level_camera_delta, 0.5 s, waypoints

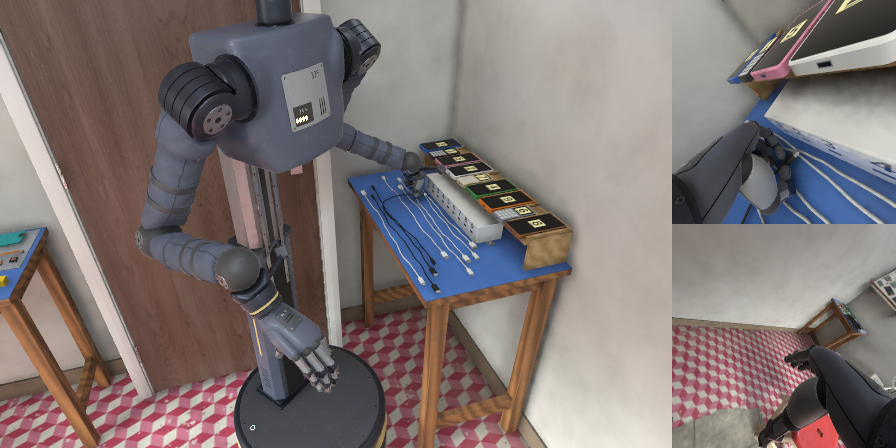R -89 651 548, 0 100 0, 88 0 -48, 96, tips 15 -12 123, 21 106 124, 4 106 125, -13 107 122, -28 104 102. L 259 827 1452, 3 100 8, -31 8 -95, 3, tips 18 -34 106, 19 -60 107, 6 -43 75, -10 -40 66, -21 -40 59. Base. Camera 830, -3 54 84, 100 5 0

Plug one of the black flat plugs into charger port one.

R500500500t500500500i500500500m500500500r500500500l500500500 L501506508500500500499t500500500i500501501m500500500r500500500l500500500 B500500500
